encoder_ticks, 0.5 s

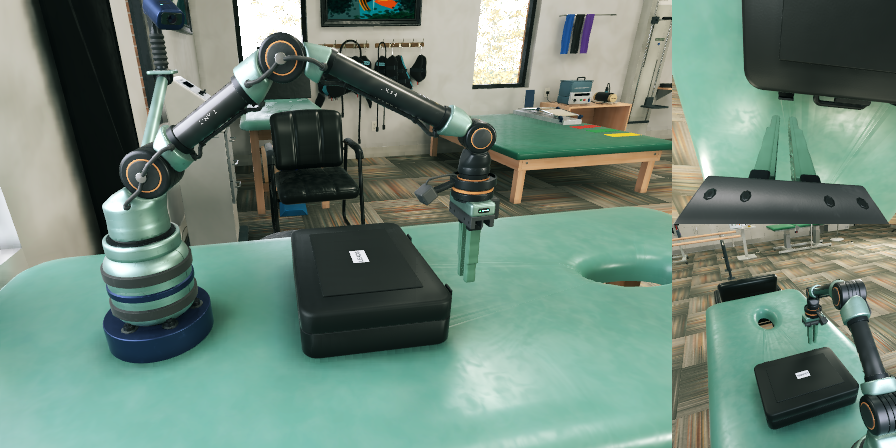R joints 9 49 68 61 -8, 532 -83 101, 4 -1 -100, 2 100 0, 12. Camera 211 -653 451, 15 91 -38, 98 -17 -2
2149,2600,2823,2746,1958,12

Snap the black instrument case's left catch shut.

2149,2391,2969,2653,1953,80
